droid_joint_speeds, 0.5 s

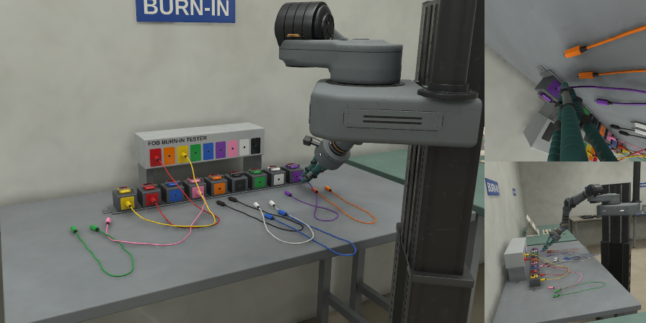R joints 34 77 99 62 -72 -48 129, 201 -602 42, 50 -52 -69, -47 51 -72, 8. Torso joints 938. Base. Camera 113 973 526, 19 -95 -26, -98 -20 0

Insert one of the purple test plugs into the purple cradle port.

[0.06, -0.16, 0.01, -0.07, 0.00, 0.06, 0.08, 1.00, 0.000, 0.000, 0.000, 0.000]
